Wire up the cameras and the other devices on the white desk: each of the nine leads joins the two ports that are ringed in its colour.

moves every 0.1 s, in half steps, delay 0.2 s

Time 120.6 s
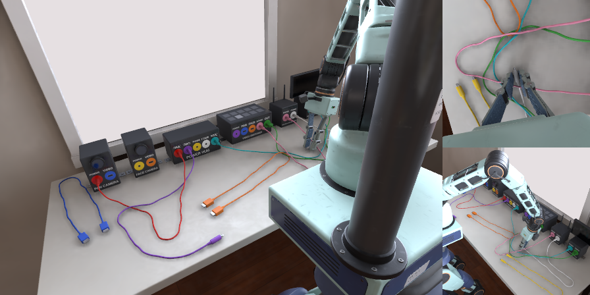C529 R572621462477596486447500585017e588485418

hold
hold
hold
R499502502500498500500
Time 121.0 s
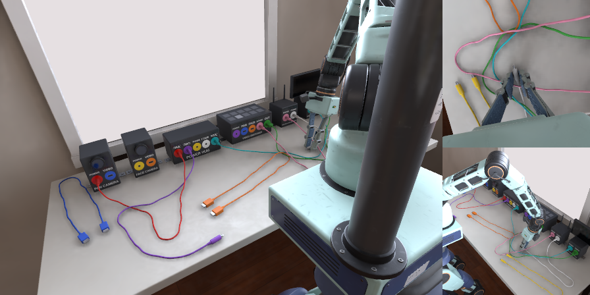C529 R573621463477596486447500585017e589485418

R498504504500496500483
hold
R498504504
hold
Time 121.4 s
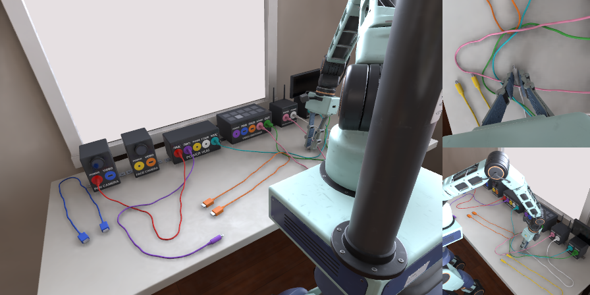C529 R573621463478596486446500584012e589485418

hold
hold
hold
hold
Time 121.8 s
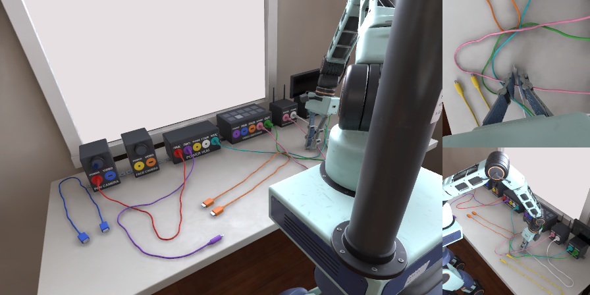C529 R573621463478596486446500584010e589485418

R487500494
R474498485
R457490473
R452478469
R456448475500508500500
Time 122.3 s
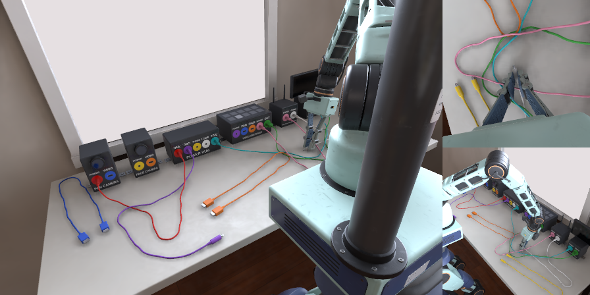C529 R571621462478596486446500584010e588484418

R458424480500518500500
R437428475499538502500
R410450466497556501500
R396476462497564501500
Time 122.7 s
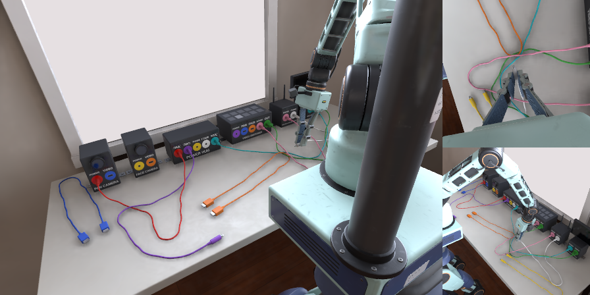C529 R561611456477597488451499587010e582474411

R395492461500566500500
R399500461500566500500
R399500466499566502500
R397496486499562502500
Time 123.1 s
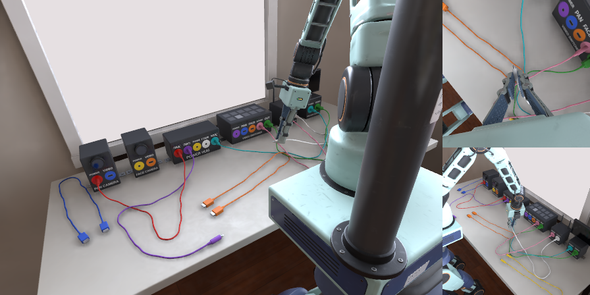C529 R540604449474597499495499600010e569463402

R391494506499562502500
R387492521499564502500
R386490527500562500500e394506479
R383488530500562500500e394514474
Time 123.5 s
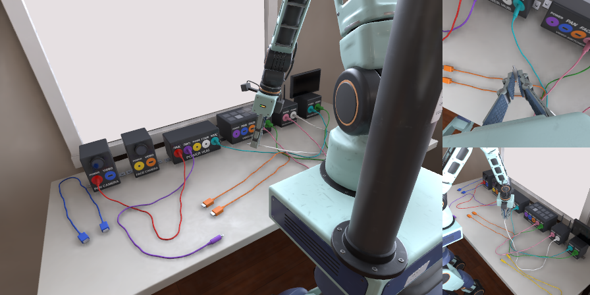C529 R517603445477597511543500590010e552460397

R384492531502562501500e393522471
R398510530502552501500e399534483
R422530530502540501500e412544497
R452542525501522503500e440544513
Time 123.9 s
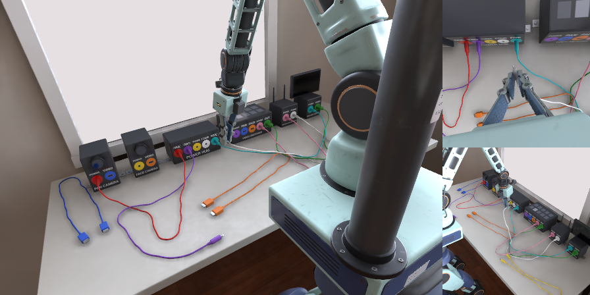C529 R492601452485597520580500560010e528463392

R475546522501508503500e467538525
R490532518
R494514515
R494502508
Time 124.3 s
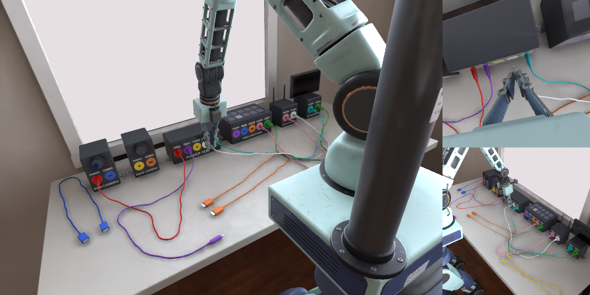C529 R480610458489597523590500545010e513472395

R498500504
hold
hold
hold
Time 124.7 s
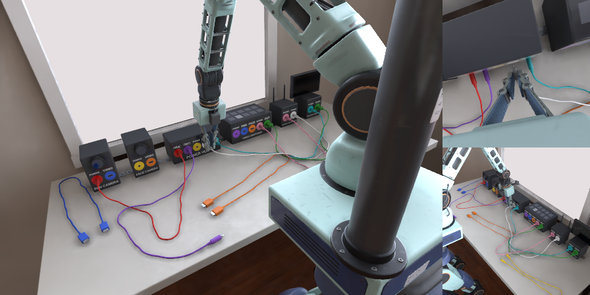C529 R479611460488597523590500544010e513474397

hold
R499500502
R498500504498500499500
R499500506
R499500508
R495500511
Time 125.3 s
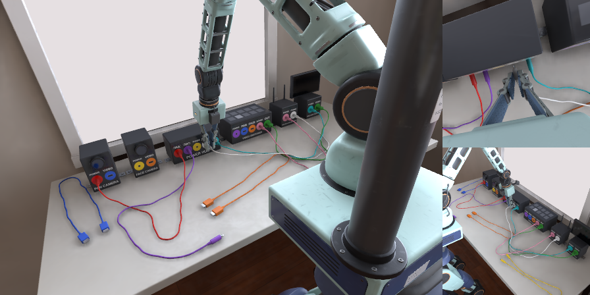C529 R479611461489597523590500545010e513475397

R493498512502500501500
R493498517
R491498520504500502500
R490496524
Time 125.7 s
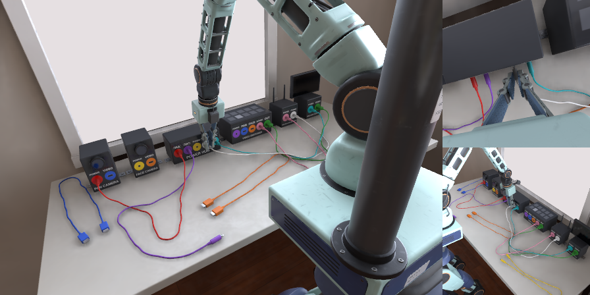C529 R478611463489597522589500545010e512476398

R486496527506500502500
R486496529
R491496522
R494496513
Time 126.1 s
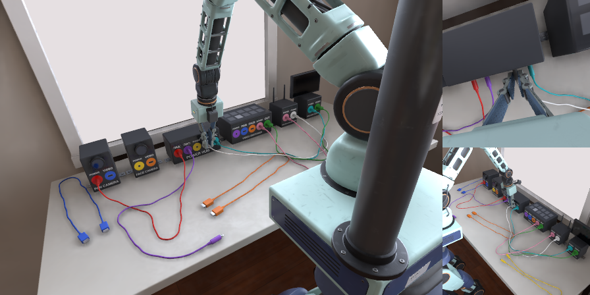C529 R477611464489597522589500545010e512477399

R499498506504500502500
R501498503502500501500
R503500499
hold
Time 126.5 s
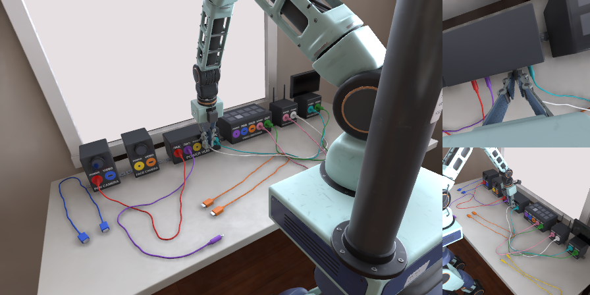C529 R477611464489597522589500545010e512477399

hold
R503498499498502499510
R503498499498502499509
R501500498500500500500
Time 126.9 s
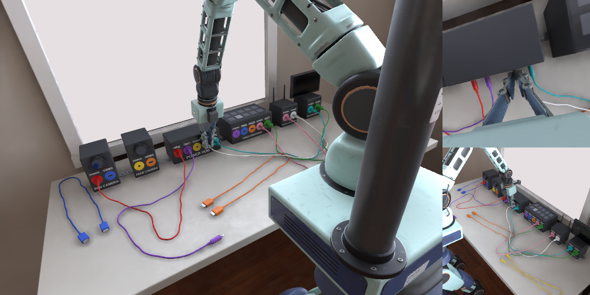C529 R477612464488597523589500545011e512476399

hold
R501498498
R503488493
R508474482500498500514
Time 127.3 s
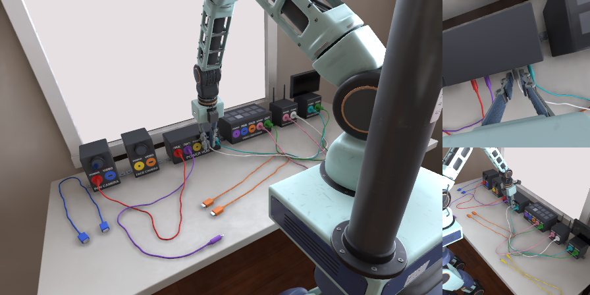C529 R478611464488597523589500545019e512476399

R512462457500486500500
R513456438500472500500
R506472424500454500500
R498492419500436500500
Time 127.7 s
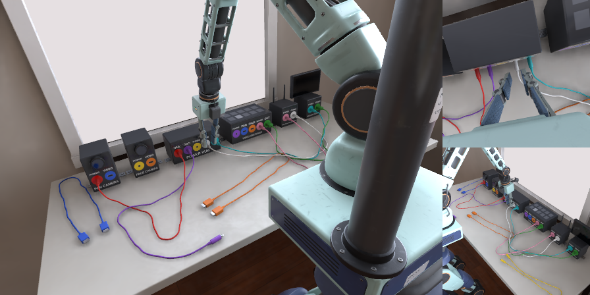C529 R479605457487597522586500551033e516471395

R494502417498430499500
R495502415498430499500
R495500415500430500500
R493500414500428500500
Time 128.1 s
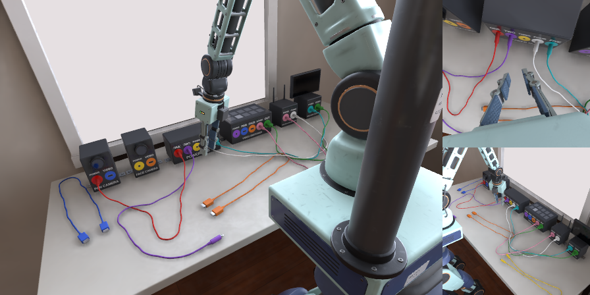C529 R479603439478597514553500585033e527463393

R495500415498430499500
R495502415498430499500
R495506415498430499500
R496510418498430499500
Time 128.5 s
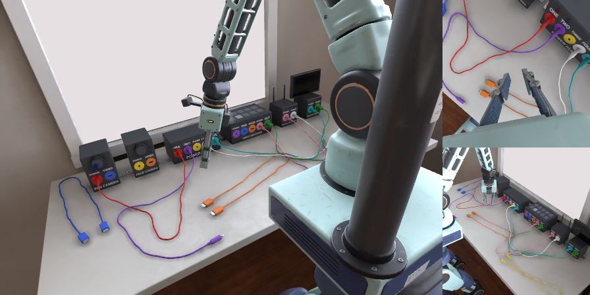C529 R478603420475597501502499600033e536461394

R495518424497436501500
R495524430497444501500
R498526445498456499500
R498526458500466500500
